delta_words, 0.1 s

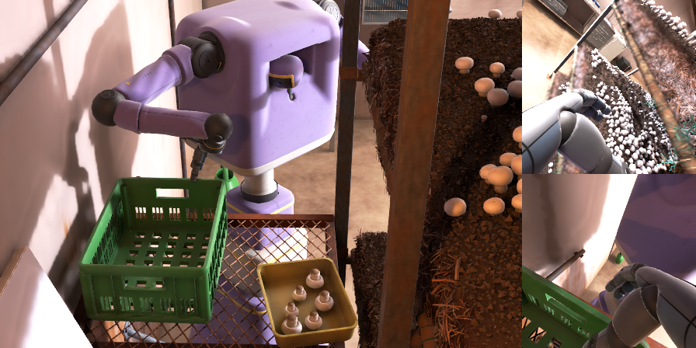R -192 970 1675, -35 93 -11, 2 12 99, 70, tips 17 -2 106, 26 83 107, 7 83 107. L 574 774 1974, -25 11 -96, -89 -43 18, 83, tips 17 11 104, 26 -92 107, 7 -92 107. Camera 1168, -1 51 86, 100 2 0

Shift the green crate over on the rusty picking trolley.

R right 1 down 17 tipaway 0 close 8t500503500i500495500m500495500 L right 0 tipaway 0
